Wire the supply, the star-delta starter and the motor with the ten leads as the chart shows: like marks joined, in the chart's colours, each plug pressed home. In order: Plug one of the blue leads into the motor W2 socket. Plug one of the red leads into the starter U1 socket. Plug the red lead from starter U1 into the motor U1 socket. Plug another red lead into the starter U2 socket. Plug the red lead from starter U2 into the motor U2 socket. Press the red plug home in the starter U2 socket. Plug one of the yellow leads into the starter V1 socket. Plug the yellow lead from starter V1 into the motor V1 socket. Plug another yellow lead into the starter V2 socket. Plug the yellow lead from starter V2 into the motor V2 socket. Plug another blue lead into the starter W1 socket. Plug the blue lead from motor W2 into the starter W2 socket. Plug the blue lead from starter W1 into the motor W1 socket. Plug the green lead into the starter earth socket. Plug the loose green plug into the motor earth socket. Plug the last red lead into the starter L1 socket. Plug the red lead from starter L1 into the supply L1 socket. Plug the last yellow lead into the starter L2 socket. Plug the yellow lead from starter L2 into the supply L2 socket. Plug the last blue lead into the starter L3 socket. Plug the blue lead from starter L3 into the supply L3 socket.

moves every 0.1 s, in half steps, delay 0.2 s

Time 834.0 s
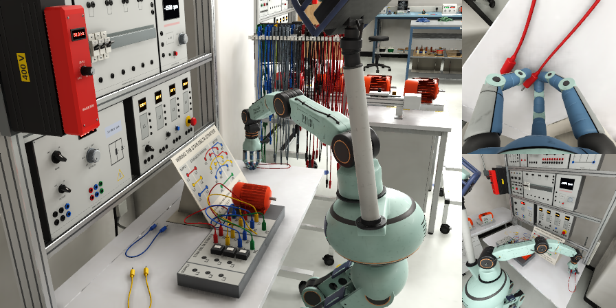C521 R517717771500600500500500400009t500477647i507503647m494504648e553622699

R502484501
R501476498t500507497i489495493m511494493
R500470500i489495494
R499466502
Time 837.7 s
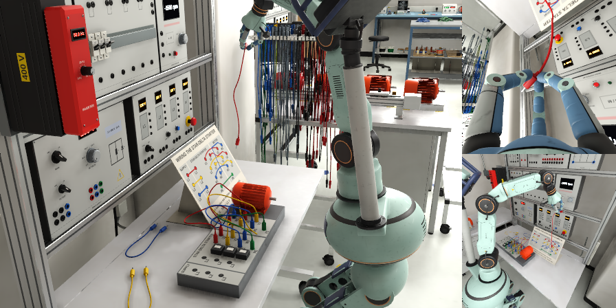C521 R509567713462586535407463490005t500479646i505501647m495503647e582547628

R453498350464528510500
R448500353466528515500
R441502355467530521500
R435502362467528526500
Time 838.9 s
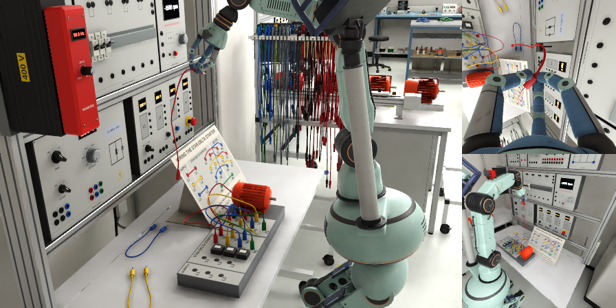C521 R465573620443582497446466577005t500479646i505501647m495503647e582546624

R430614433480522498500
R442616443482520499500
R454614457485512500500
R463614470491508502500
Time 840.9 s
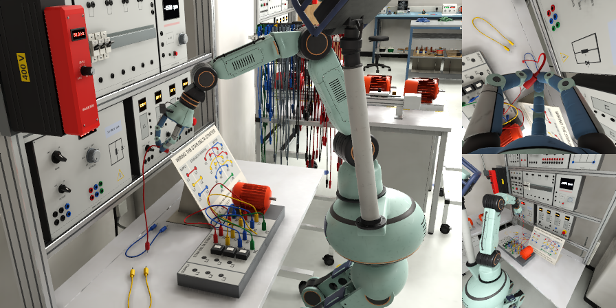C521 R444625596445583490461485591006t500479646i505501647m495503647e560553620

R518526482539444489500t500514494i481491486m520489485
R520524483538442486500t500515493i478489484m522488483
R518526480538440486500t500517492i477488482m524487481
R516526480535440487500
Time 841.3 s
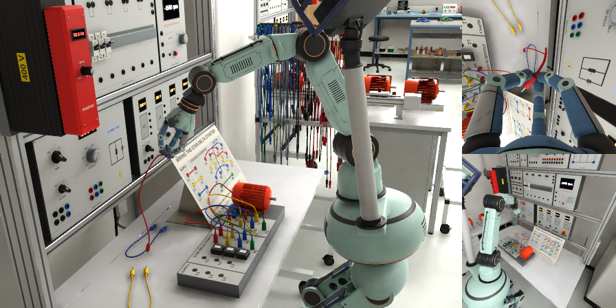C521 R447630593453588494433469568006t500479646i505501647m495503647e558554618

R516524480533442487500
R518524480534440485500
R519524479534440485500
R517524478534440485500
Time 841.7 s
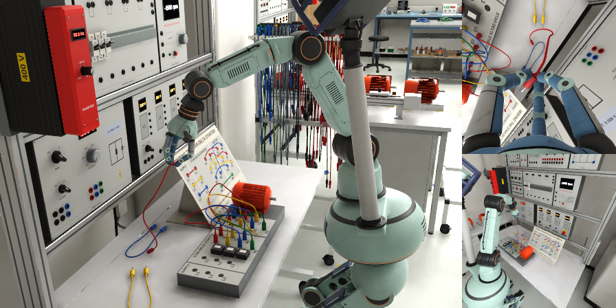C521 R452636589464593500408465515005t500479646i505501646m495503647e554557614

R518524476532440483500
R517524478532440483500
R517524478530440482500
R517524478531440480500
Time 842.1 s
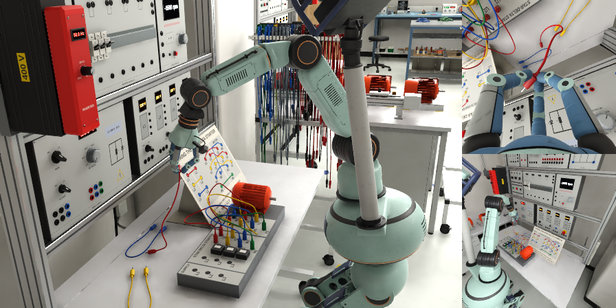C521 R456641585472596509408476469005t500479646i505501646m495503647e551559611

R515526479532442478500
R515528479532442478500
R515528479532440476500
R514528481532442476500
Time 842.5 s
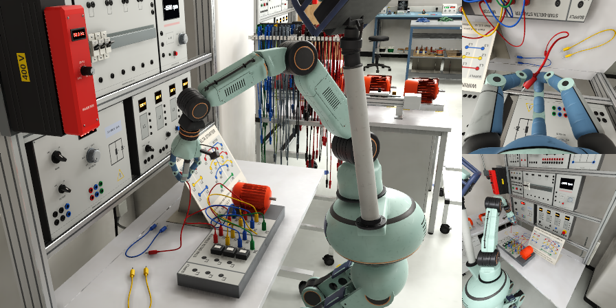C521 R460646581480596521430501428005t500479646i505501646m495503647e546562605

R513530483531444474500
R513532485531446472500
R513534485534446470500
R513532485534446469500
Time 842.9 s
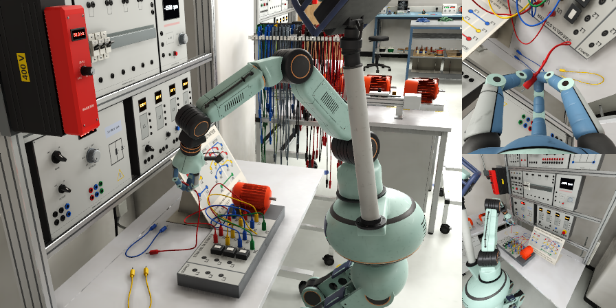C521 R463652577484592536471531409005t500479646i505501646m495503647e542567598

R513534485535448467500
R510534486533450466500
R510534486533450466500
R512536487536450465500
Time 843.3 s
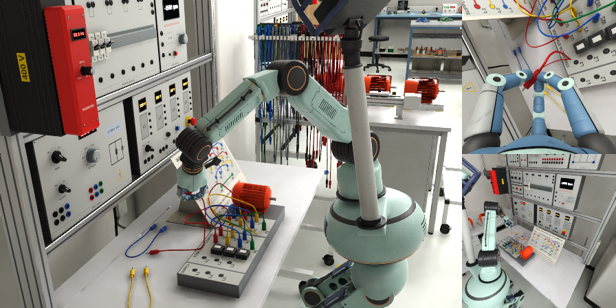C521 R466659574487583554518555419005t500479646i505501646m495503647e538574589

R512536487539452461500
R510534486539456461500
R510534486539458461500
R512536489539460460500
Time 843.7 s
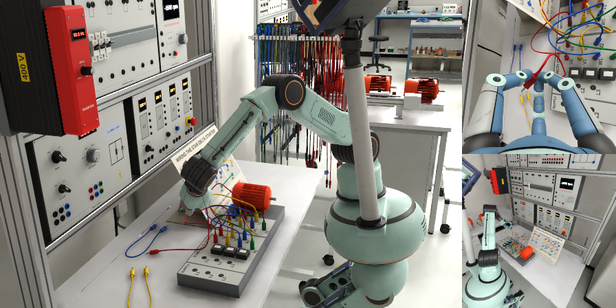C521 R468667572485570570560562450005t500479646i505501646m495503647e535583580

R512536487540462458500
R512538487542462456500
R512538489543464454500
R509538490543468454500
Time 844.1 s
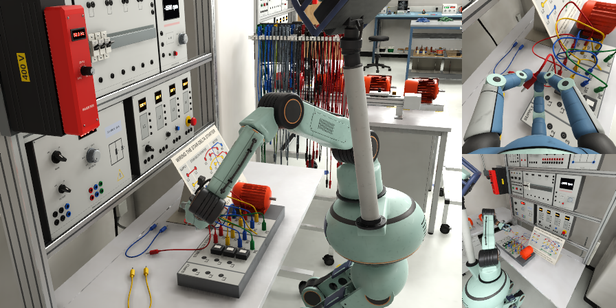C521 R471675569479550584589545496005t500479646i505501646m495503647e532597568

R509540490545472455500
R509544490545474455500
R509550492542480458500
R506556495536484465500
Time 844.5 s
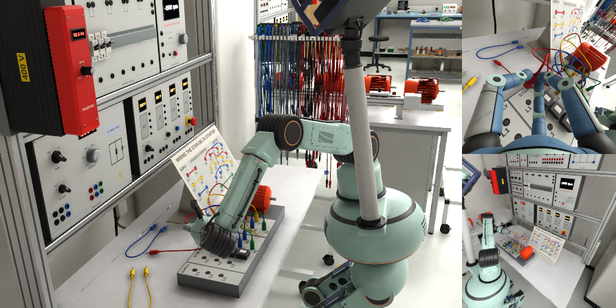C521 R472682567473531591596512525005t500479646i505501646m495503647e531607562

R502552499521490479500t500514494i479490486m521488485
R502542501t500511495i483492488m517490488
R502526501
hold
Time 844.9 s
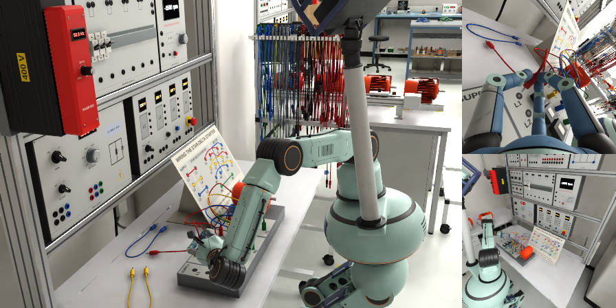C521 R473693566467514593592480535006t500479646i505501647m495503647e531624557

R500502500
hold
hold
R503506505
